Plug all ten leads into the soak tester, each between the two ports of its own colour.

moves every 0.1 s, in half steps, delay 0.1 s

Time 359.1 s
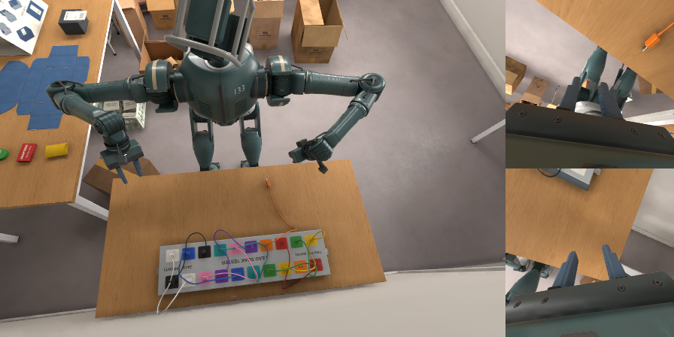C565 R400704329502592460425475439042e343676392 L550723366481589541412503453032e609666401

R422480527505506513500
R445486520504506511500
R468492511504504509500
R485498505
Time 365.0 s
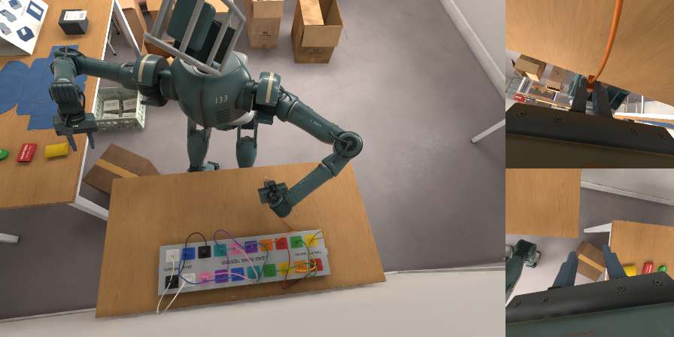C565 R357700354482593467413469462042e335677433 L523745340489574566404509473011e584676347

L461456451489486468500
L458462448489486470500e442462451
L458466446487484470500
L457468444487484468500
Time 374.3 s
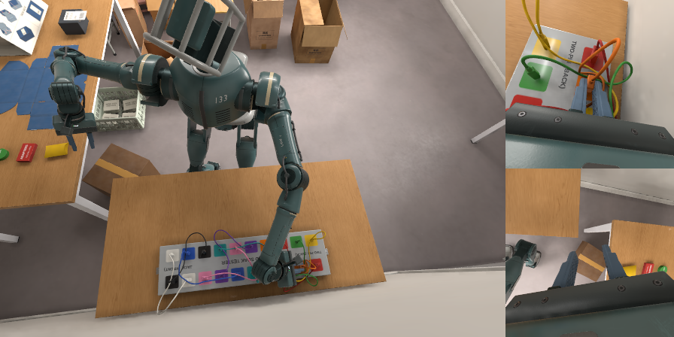C565 R357700354482593467413469462042e335677433 L553745257570571508511500401011e538681320

L500524500
L500536500
L500540500
L500542500
L500536500
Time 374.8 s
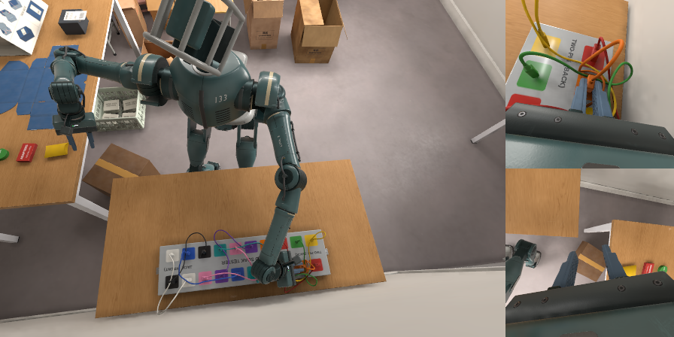C565 R357700354482593467413469462042e335677433 L553747257571570508512499401011e536683320

hold
hold
L500534500
L500522500
L500508500
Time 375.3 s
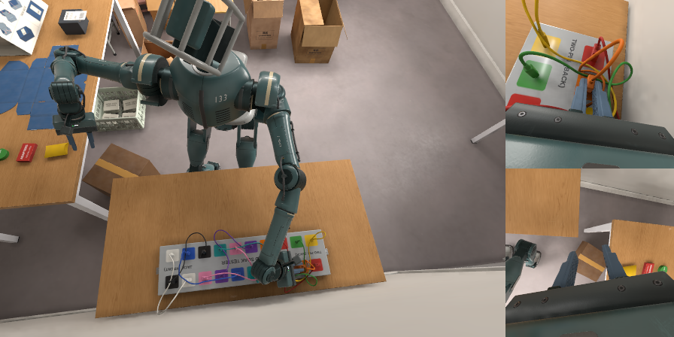C565 R357700354482593467413469462042e335677433 L553747257571570508512499401011e536683319

L500500500
L500496500
L500494500
hold
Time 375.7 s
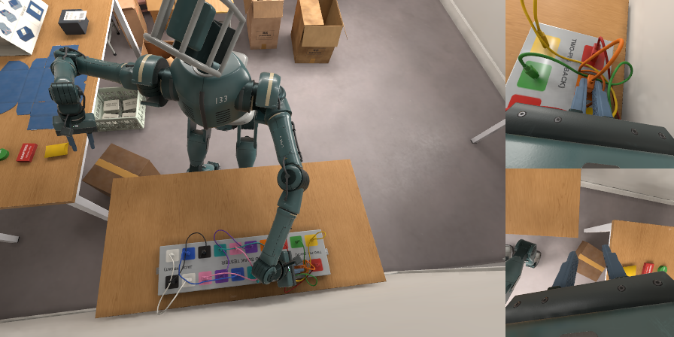C565 R357700354482593467413469462042e335677433 L553747257570571508511500401011e538681320

hold
L500494500500500500514
hold
hold
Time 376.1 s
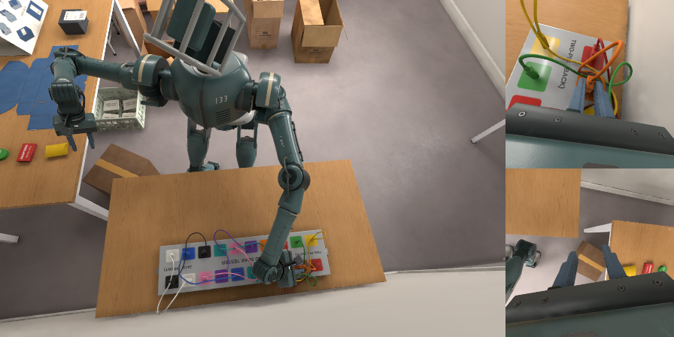C565 R357700354482593467413469462042e335677433 L553745257569572507511500401019e539681320

hold
L498502500
L494496499
L485486497
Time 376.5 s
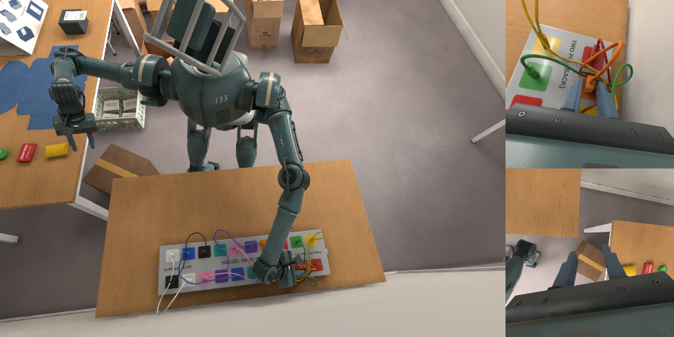C565 R357700354482593467413469462042e335677433 L553745257569572508511500401024e539681320

L475476497
L469470497502502502517
L467466497505508505500
L467466497510518508500
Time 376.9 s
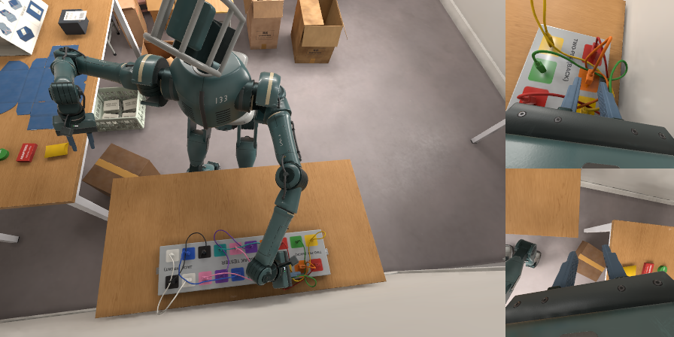C565 R357700354482593467413469462042e335677433 L548740256569572508510501400033e536678319

L467466497517526511500
L470464502519528512500
L473464508517530513500
L477464517517532511500
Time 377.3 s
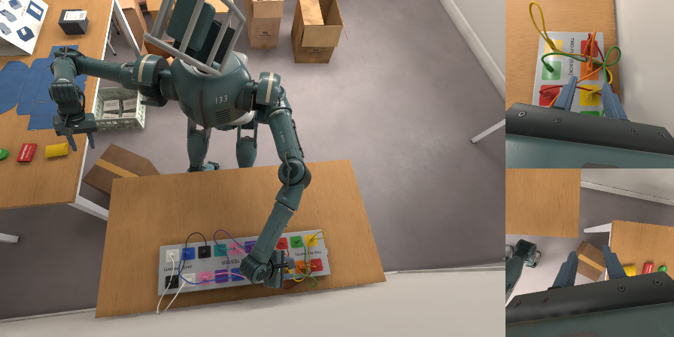C565 R357700354482593467413469462042e335677433 L541732257564577503490513401041e537672320

L483466526517532511500
L493468532517532511500e547458520
L502474536517532511500
L507478541517532511500
